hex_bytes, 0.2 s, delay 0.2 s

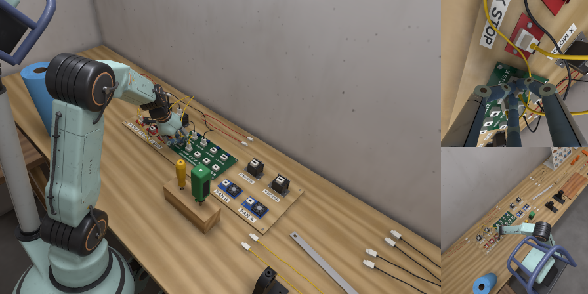R -130 777 858, 28 93 24, 65 -37 67, 5, tips 0 -5 143, 12 4 146, -13 5 145. Base. Camera 1679, 3 69 73, 100 -4 0

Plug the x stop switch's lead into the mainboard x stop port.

8048088108368057FEFB7800800800800800800800800800800800800
